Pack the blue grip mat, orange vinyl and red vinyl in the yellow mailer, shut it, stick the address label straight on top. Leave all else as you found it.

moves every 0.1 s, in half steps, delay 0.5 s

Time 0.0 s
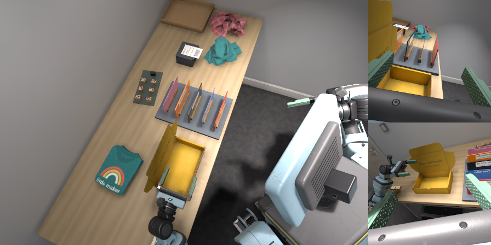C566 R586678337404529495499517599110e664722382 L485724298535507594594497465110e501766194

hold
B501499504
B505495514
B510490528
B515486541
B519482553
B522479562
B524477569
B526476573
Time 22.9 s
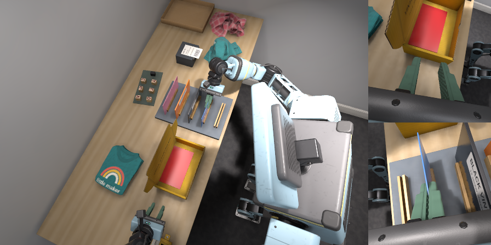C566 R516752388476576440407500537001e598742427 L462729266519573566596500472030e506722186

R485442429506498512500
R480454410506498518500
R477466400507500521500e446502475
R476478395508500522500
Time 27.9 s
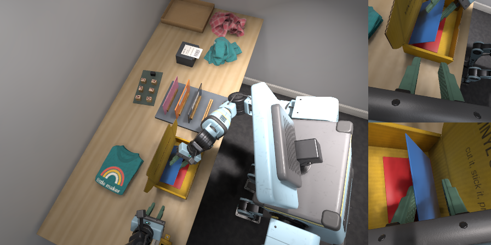C566 R475759313436567462423443529040e555748390 L462729266519573566596500472030e506722186

R515526494515510471500
R518528494514508470500
R521526493512506472500
R521522493509504479500
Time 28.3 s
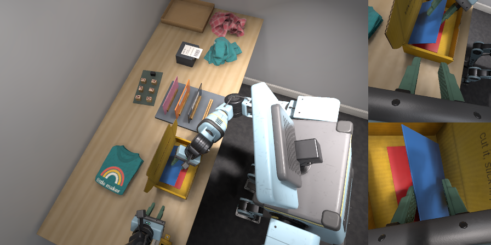C566 R477763313449583476415457531040e549743384 L462729266519573566596500472030e506722186

R518516494504504485500
R511508496502502491500
hold
hold
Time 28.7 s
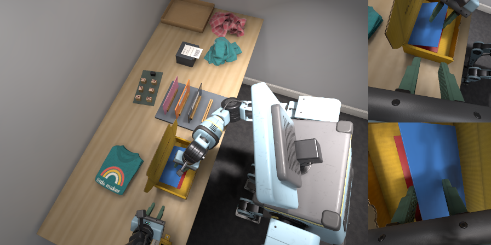C566 R481768312468594488410473533040e545739376 L462729266519573566596500472030e506722186

hold
R500486500
R500470500
R500448500
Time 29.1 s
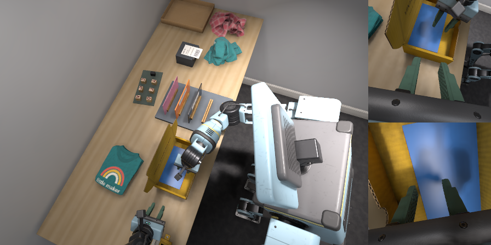C566 R485772310479598493408483535040e543738371 L462729266519573566596500472030e506722186

R502432507497500500500
R508428522489500501500e500460538
R515436542480500502500
R525448565470498502500
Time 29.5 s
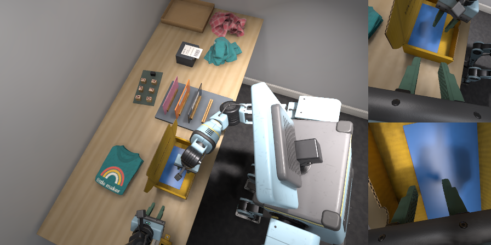C566 R485771310479598493408483535040e543738371 L462729266519573566596500472030e506722186

R532460582463496501500
R533464593458496502500
R534466596458496502500
R531470596460498502500
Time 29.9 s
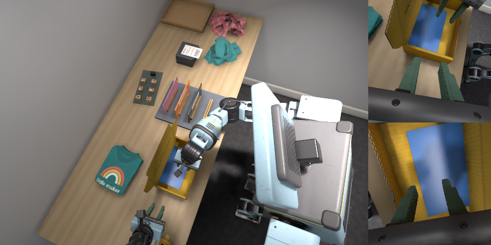C566 R485758312479597490408484535040e542731375 L462729266519573566596500472030e506722186

R524472598463498501500
R510480603473498502500
R497488607484498500500
R484496610
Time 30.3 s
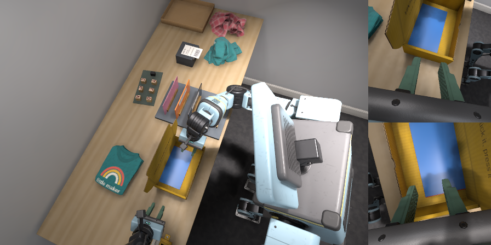C566 R491747329477591465407491537040e552735395 L462729266519573566596500472030e506722186

R479500613e514484518
R477500612
R476500614
R478500615
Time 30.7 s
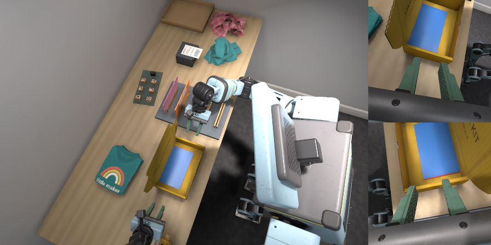C566 R496741351476578442407499537040e567741410 L462729266519573566596500472030e506722186

R477500612
R478500608
R480500596
R484500572
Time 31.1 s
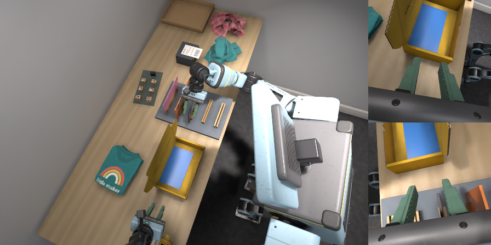C566 R492741375477576439407500536040e571738415 L462729266519573566596500472030e506722186

R490502545
R495502522
hold
hold
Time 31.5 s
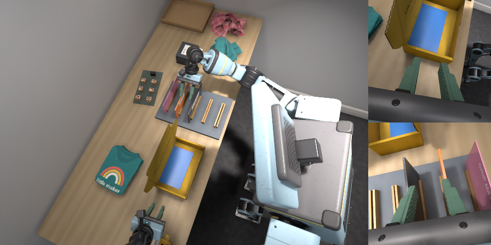C566 R488741399476576439407500536040e570730417 L462729266519573566596500472030e506722186

hold
R497506495
R493514489
R491526480501500498500
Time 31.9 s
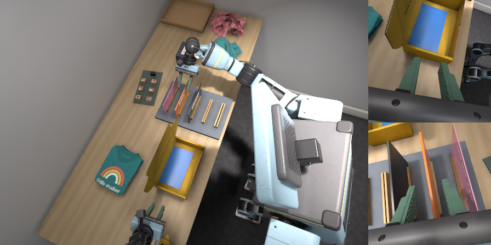C566 R485741410476576440407499536040e566723415 L462729266519573566596500472030e506722186

R488534473
R485536470
R487536472
R490528477
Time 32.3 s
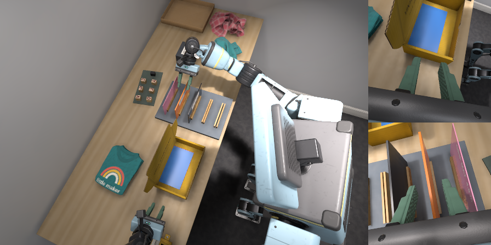C566 R485741410476576440407499536040e566723415 L462729266519573566596500472030e506722186

R492520484
hold
R500502497
hold
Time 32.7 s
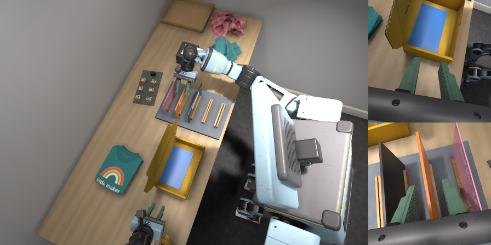C566 R483748405477577440407500536040e565727414 L462729266519573566596500472030e506722186

hold
R499500502500500500460
hold
hold
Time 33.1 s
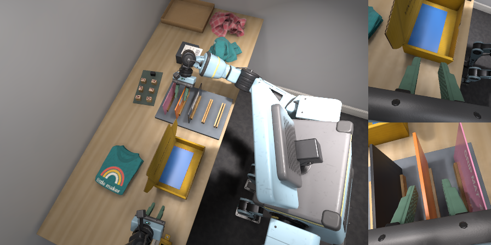C566 R481752401477577440407500536040e565730412 L462729266519573566596500472030e506722186

hold
hold
hold
R496498502
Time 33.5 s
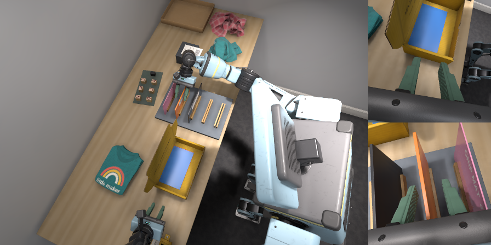C566 R481752401477577440407500536033e565730413 L462729266519573566596500472030e506722186

R496486502
R496466502
R494438501
R494418501
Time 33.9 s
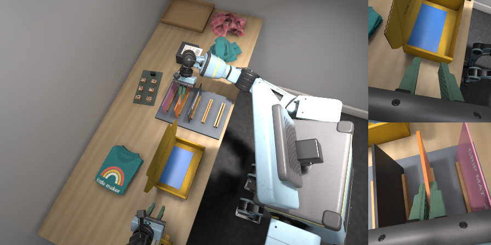C566 R482752401478577440407501536004e565730412 L462729266519573566596500472030e506722186

R496404502
R502400501
R508406496502500501500
R516418490502500504500
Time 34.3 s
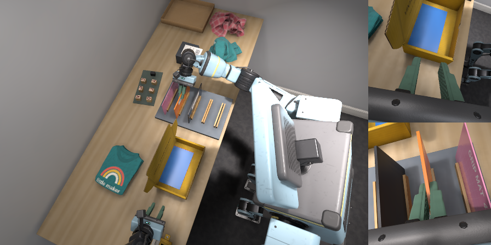C566 R482749401478577440407502536004e564729412 L462729266519573566596500472030e506722186

R532444485504500511500e540492537
R549468477505500517500e566518555
R560484473505500517500e569530552
R567490467505498519500
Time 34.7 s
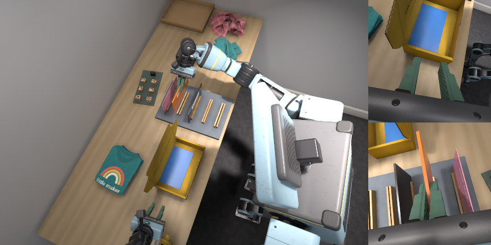C566 R481730401477577440407500536004e562717412 L462729266519573566596500472030e506722186

R574496462507498523500
R573500453509498525500
R564500439509498525500
R539506421508498522500
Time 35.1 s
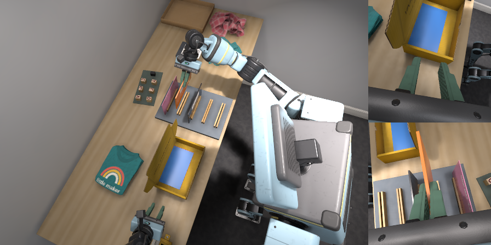C566 R488717398471577443407492536004e569715418 L462729266519573566596500472030e506722186

R506512405506498518500
R478516393503498515500
R464516387504498514500
R460518386504500514500
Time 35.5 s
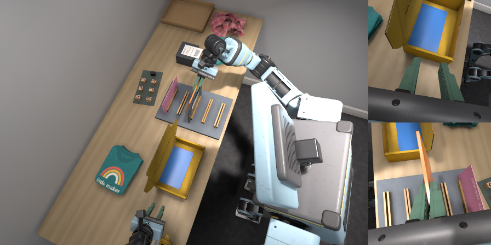C566 R501716391460575447409477535004e585723427 L462729266519573566596500472030e506722186

R460518386504500514500
R459522388503500512500
R457528390504500511500
R456534394503500510500
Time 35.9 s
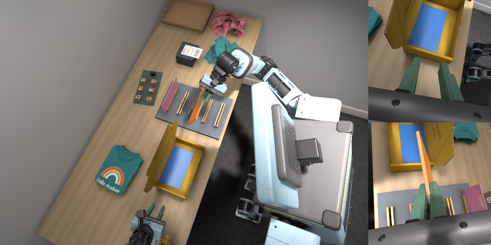C566 R505718371449570451414460533004e586727427 L462729266519573566596500472030e506722186

R454538397502500507500
R454540400502500507500
R456538404502500507500
R464532420502500507500
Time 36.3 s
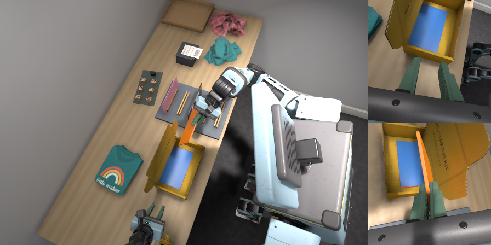C566 R497722346442567453418451531004e571730418 L462729266519573566596500472030e506722186

R475522445
R485514470500500503500
R493506489
hold
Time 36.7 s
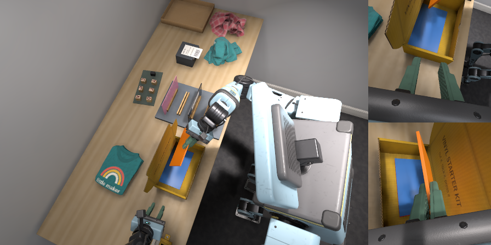C566 R487730323439565455421446530004e558734403 L462729266519573566596500472030e506722186

hold
R499512502502500501500
R496526502
R490546503502502504500
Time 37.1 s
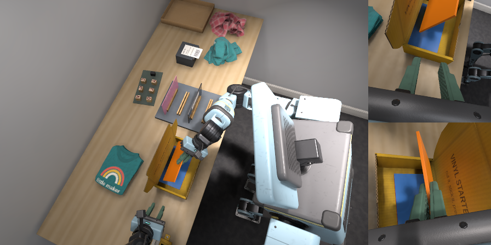C566 R481735310437563455423443529004e551736393 L462729266519573566596500472030e506722186

R486558504502502507500
R486562504502500507500
R488558506502500504500
R488548506
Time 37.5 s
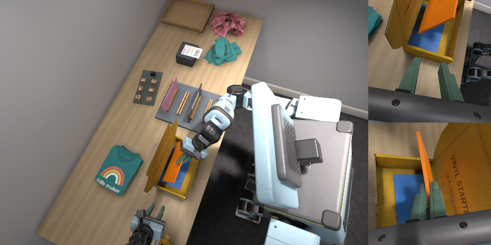C566 R481736310436563455423443529004e552736393 L462729266519573566596500472030e506722186

R489538504
R490528503
R493518502
R499510502
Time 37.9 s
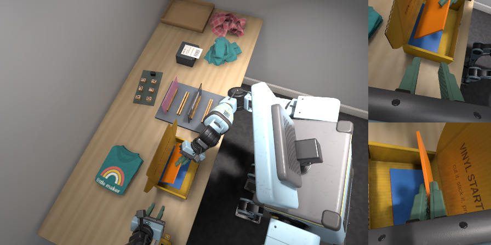C566 R478748310434561457426439528004e554743394 L462729266519573566596500472030e506722186

hold
hold
R500498500
R500498500500500500536
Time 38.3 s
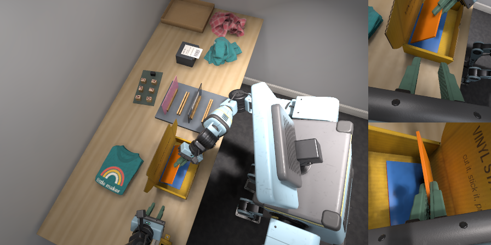C566 R476757311433561457426439528004e557747393 L462729266519573566596500472030e506722186

hold
hold
hold
hold
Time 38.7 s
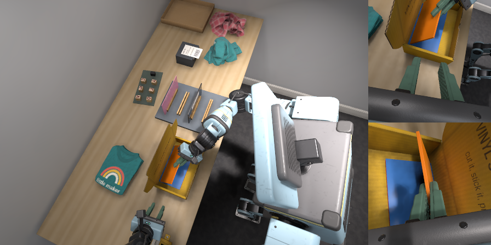C566 R475758312433561457426439528004e557748393 L462729266519573566596500472030e506722186

hold
hold
R498502503502504497500
R498504506506506489500
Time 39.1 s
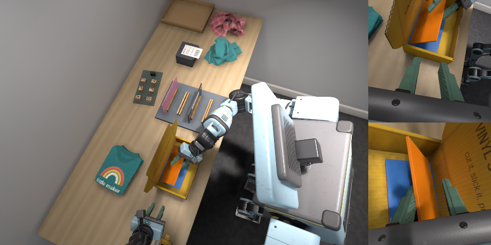C566 R475758312433561457426439528040e557748393 L462729266519573566596500472030e506722186

R500506510509510482500
R503508512511514476500
R508512506514514473500
R511516499515514471500
R515520494515512471500
R518520494514512473500
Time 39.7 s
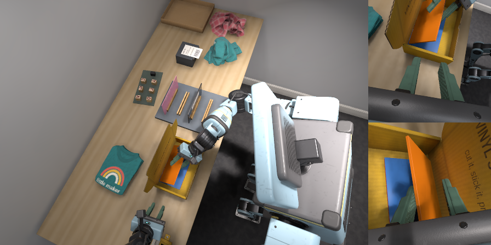C566 R475758312434564460425441529040e556747393 L462729266519573566596500472030e506722186

R517524495512510472500
R515526494514508470500
R518528494514508470500
R522526492514508473500
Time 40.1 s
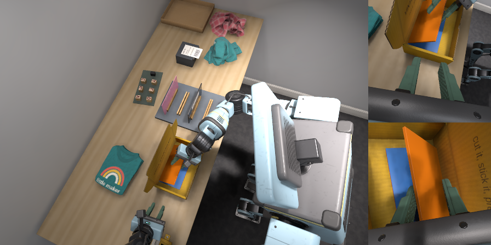C566 R477761313445579473417453531040e550741387 L462729266519573566596500472030e506722186

R521520493509504479500
R518514494504502485500
R510508497502502491500
hold
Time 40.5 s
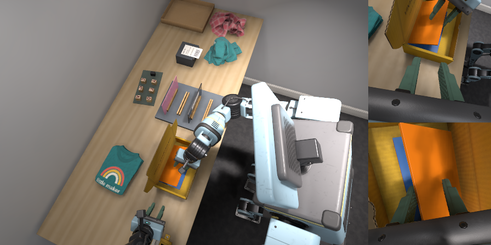C566 R480766312462591485411469534040e545737380 L462729266519573566596500472030e506722186

hold
hold
R500486500500500500490 L503496515496502502500
R500470500 L507490533492504504500
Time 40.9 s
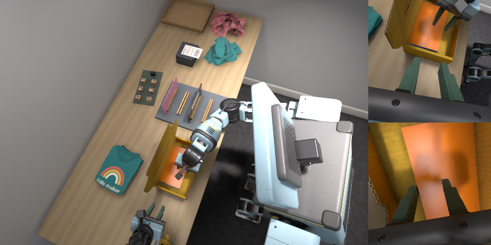C566 R485770311477597493408481535040e543736374 L462729266519573566596500472030e506722186

R499446502 L511480560486506504500
R501428506 L515474581482508506500
R505422522497500500500e494450521 L518470591481508508500
R510428542496500499500e502446545 L516472586481508508500
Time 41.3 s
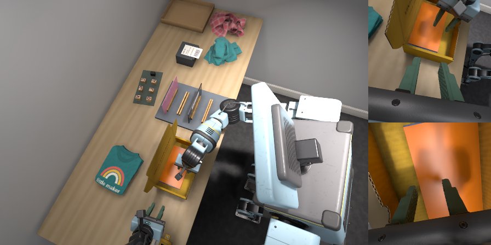C566 R485771310479597493408482536040e543736373 L462729266519573566596500472030e506722186

R515436568494500498500e515448571 L512478568483508505500
R520446587491500495500e530458588 L508486545489504504500
R524452598490500497500e539474589 L504492521
R524454601490500497500e546476587 L501496506499500502500
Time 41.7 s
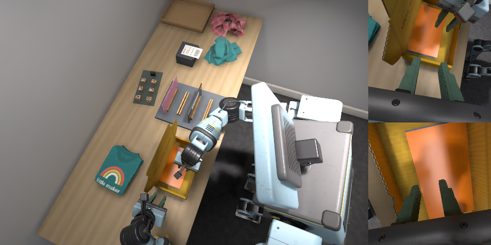C566 R485760311479597493408482536030e541730373 L464725278520579558595500468030e499719197

R523456603491498495500e551470584
R523454603489498494500 L500500500
R526454602489500494500
R525456604491500495500e556472562
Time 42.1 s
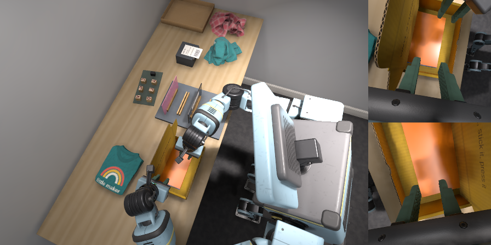C566 R488746324480597489408485536030e544720387 L467721293519586547593500463030e493714212

R523454603491500495500e559470557
R524454601490500497500e551478545
R523456597491500495500e549474539
R520462590491500495500e544470532
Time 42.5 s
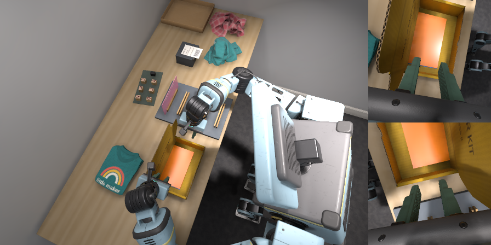C566 R493736346482597481407490536030e555714405 L467720294518587546593500463030e493713213

R516470566492500497500e529476521
R510482542
R505492519
hold
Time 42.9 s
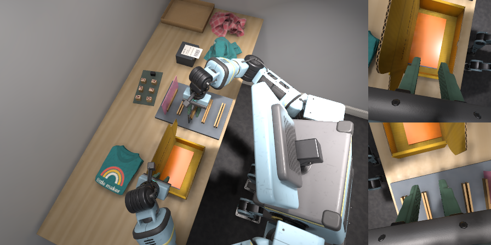C566 R499726368485595473407495537030e567709417 L467720294518587546593500463030e493713213

R499500502
hold
hold
hold
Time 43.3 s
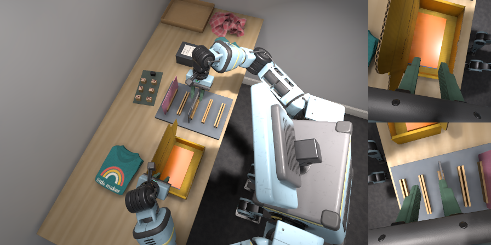C566 R502720383487594468407500537030e574705422 L467720294518587546593500463030e493714213

B498504500
B494512501
B489520502
R501498493500500500500 B486526503
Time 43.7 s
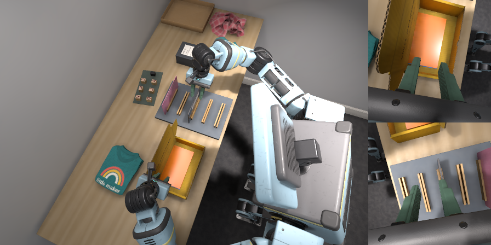C566 R502719384487594468407499537030e574705422 L467720294518587546593500463030e493713213

B484530503
B484531503
R500500500 B484530503
B486527503
B488522503
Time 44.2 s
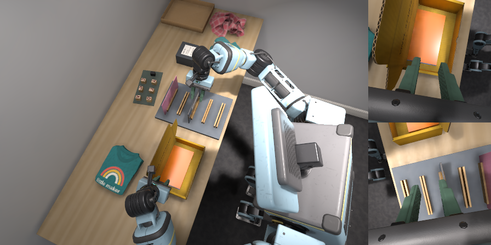C566 R502719380487594468407500537030e574705417 L467720289518587546593500463030e493713208

B492515502
hold
hold
hold
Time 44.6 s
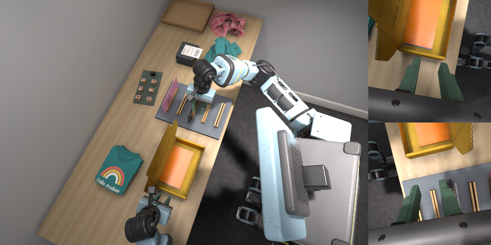C566 R503719363487594468407500536030e574705402 L469720272518587546593500464030e496713192

hold
hold
hold
L500500500
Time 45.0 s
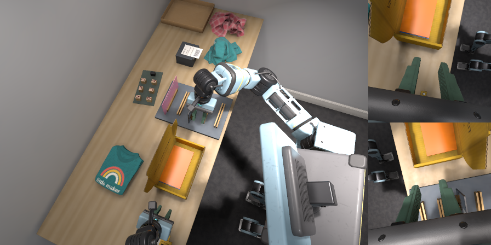C566 R504719354487594468406499535030e574705393 L470720263517587547594500465030e497714183

hold
hold
R481500508 L479500507
R458500515 L455500518
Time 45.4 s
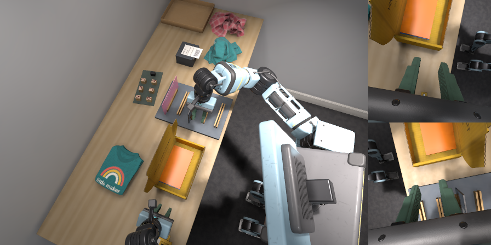C566 R504719355487594468406500535030e574705394 L470720264517587546593500464030e497714184

R432500525 L431502529
R417500531500500497500 L414502534500500497500
R415506530 L413504538
R423514523 L422512540500500500500
